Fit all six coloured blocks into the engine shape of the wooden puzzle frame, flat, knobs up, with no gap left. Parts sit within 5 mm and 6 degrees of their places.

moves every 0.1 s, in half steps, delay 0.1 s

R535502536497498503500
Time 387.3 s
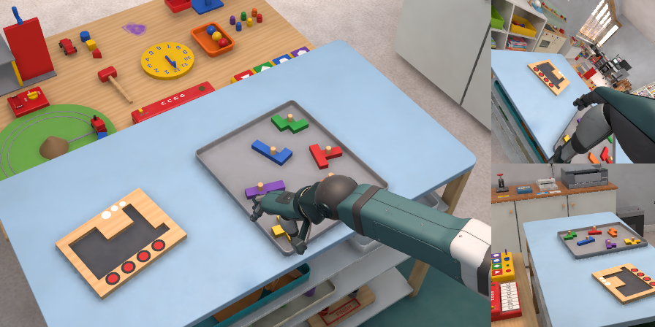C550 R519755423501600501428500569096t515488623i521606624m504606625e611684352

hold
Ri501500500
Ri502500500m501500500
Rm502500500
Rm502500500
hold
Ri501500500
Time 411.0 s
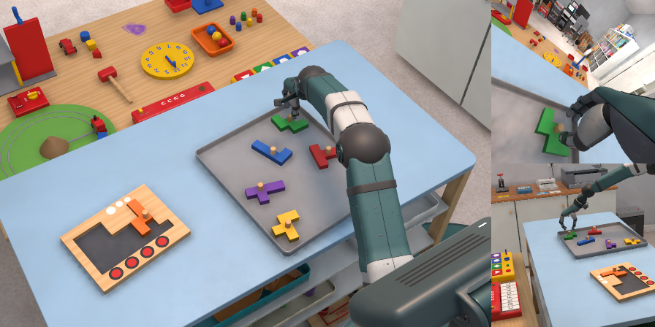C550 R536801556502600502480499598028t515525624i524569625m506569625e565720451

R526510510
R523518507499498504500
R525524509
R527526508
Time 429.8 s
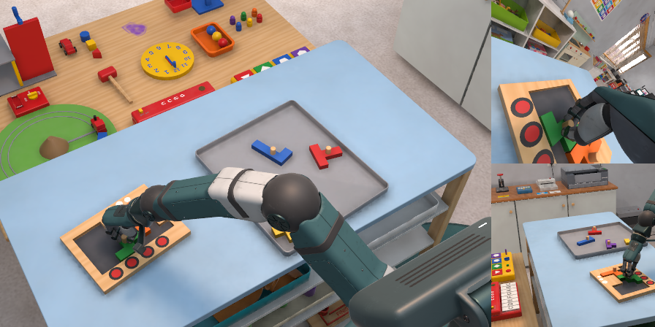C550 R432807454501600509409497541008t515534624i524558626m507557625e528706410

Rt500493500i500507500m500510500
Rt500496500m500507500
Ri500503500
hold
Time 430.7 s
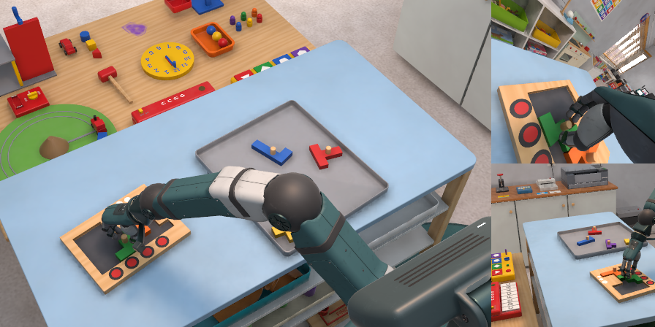C550 R432803454501600509409497541035t515522624i524572625m507573625e529705410

R566454540490508496500t500476500m500524500
R600470547484514491500t500486499i500512499
R630484555481520485500
R643494559479522484500
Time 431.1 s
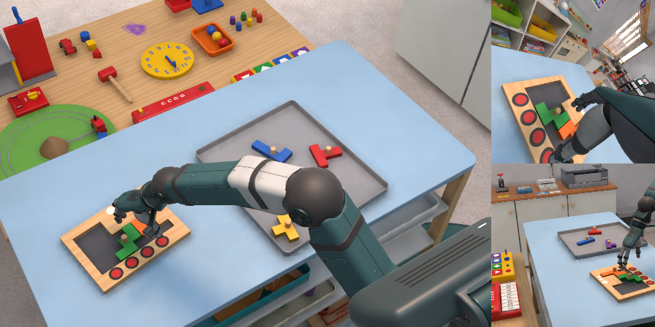C550 R445795455507600502413505549092t515493624i524600625m507600626e537699408

R648496557478524486500
R649496556478526486500
R650498557476526484500
R650500554476526484500
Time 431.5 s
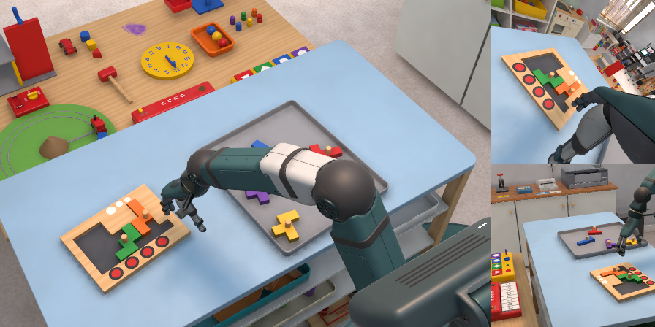C550 R472793459518597487426522564094t515493624i524601625m507601626e548693407

R650502551478526486500
R650502549477526487500
R647504546477526487500
R642504542475526489500
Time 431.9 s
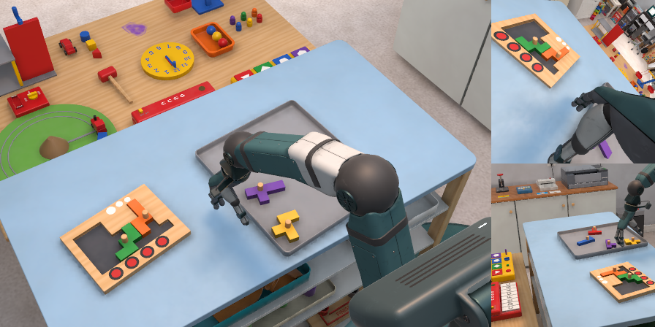C550 R498793464525592469445540573094t515493624i524601625m507601626e557690407

R634506537477524490500
R618508530478522494500
R598508526480520495500
R576506520484516497500
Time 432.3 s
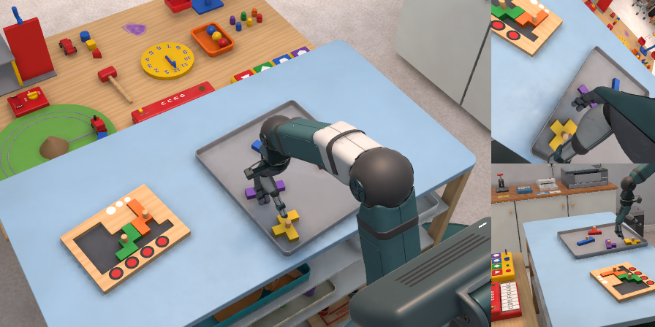C550 R522793467526584453463554576094t515493624i524601625m507601626e563689410

R555506517489510501500
R530504511493504502500
hold
hold
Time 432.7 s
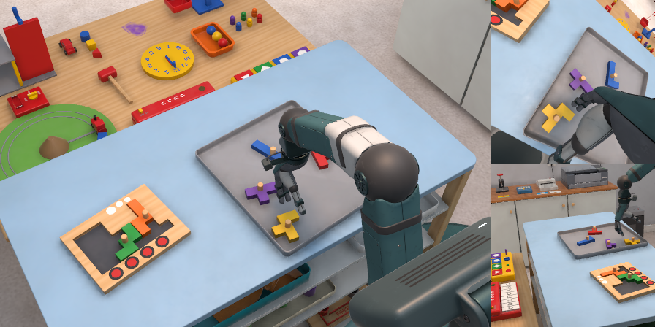C550 R532793469525581446470559575094t515493624i524601625m507601626e565690413

hold
R500524503
R500544503
R500552503
R501546501
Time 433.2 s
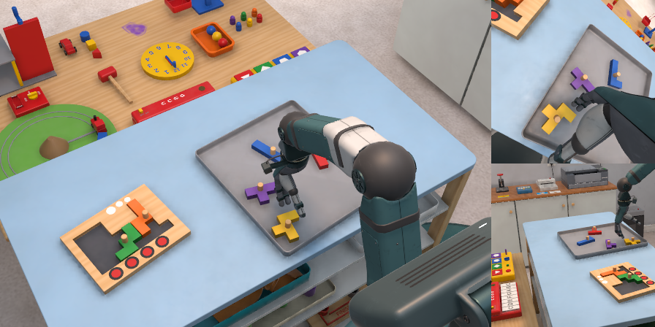C550 R532798469525580446470559574094t515493624i524601625m507601626e564691415

R505530494499504504500
R509512487499510504500
R513504482497522506500
R513502482497530506500
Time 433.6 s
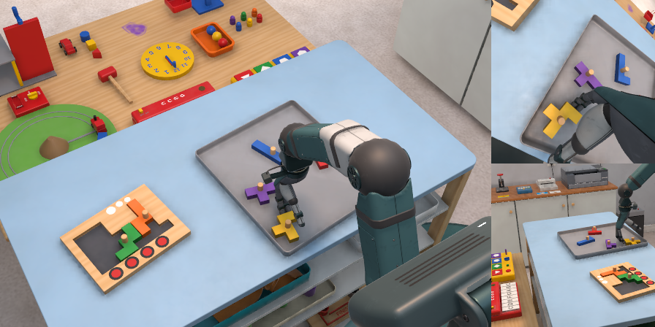C550 R532804467523580445472559576094t515493624i524601625m507601626e564692416

R511504485497526506500
R508502491497520506500
R503502503
R501502511
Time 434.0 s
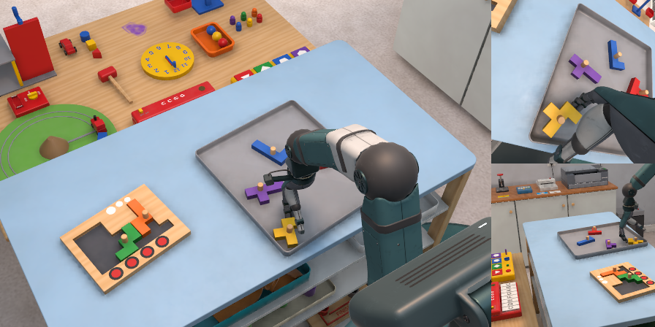C550 R534804464512581442487559580094t515493624i524601625m507601626e566690413

hold
hold
R502504504
hold
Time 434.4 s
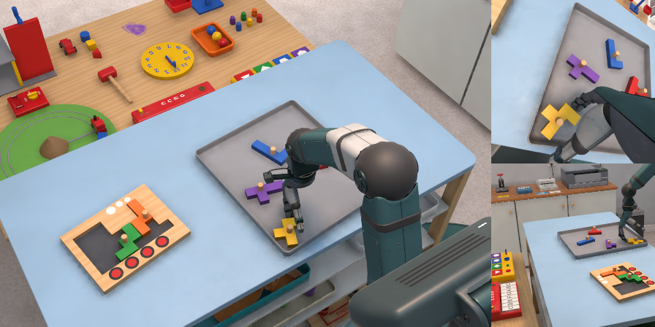C550 R534804465511581442488559580094t515493624i524601625m507601626e565690414

R502498504t500506500i500493500m500495500
R502478504t500512500i500487500m500489500
R502460504497502506500t500512500i500488500m500489500
R499452504495514503500t500511500i500488500m500489500
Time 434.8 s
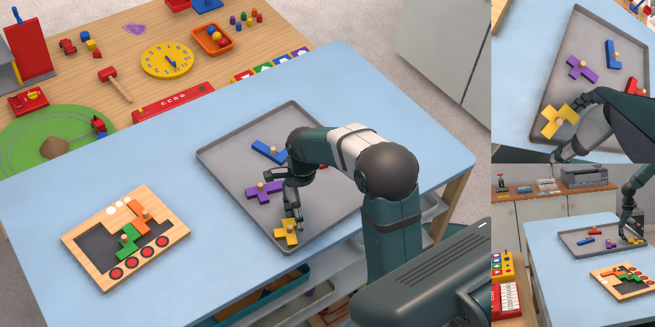C550 R534802465512581442488559580081t515499625i524593625m507596626e566690413

R499456504490530502500t500512500i500487500m500488500
R497474503487552499500t500512500i500488500m500488500
R496492499484572494500t500511500i500488500m500488500
R496502499482580490500t500509500i500495500m500488500
